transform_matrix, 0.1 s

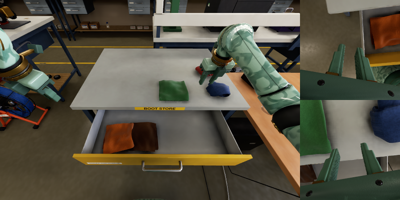R 616 -268 913, 17 0 -98, 9 -100 2, 40. L 468 346 965, 18 1 -98, -33 -94 -7, 20. Base. Head 0 49. Camera 192 0 1262, 66 0 -75, 0 -100 0
right matrix: 0.981 0.090 0.174 0.616 0.091 -0.996 0.000 -0.268 0.174 0.016 -0.985 0.913; gripper: 0.040
left matrix: 0.925 -0.334 0.179 0.468 -0.341 -0.940 0.008 0.346 0.165 -0.068 -0.984 0.965; gripper: 0.020
base: 0.000 0.000 0.000
head: 0.000 0.849

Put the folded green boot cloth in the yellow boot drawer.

right matrix: 0.990 0.047 0.131 0.635 0.047 -0.999 0.002 -0.235 0.131 0.004 -0.991 0.893
left matrix: 0.925 -0.334 0.178 0.469 -0.341 -0.940 0.007 0.346 0.165 -0.067 -0.984 0.965
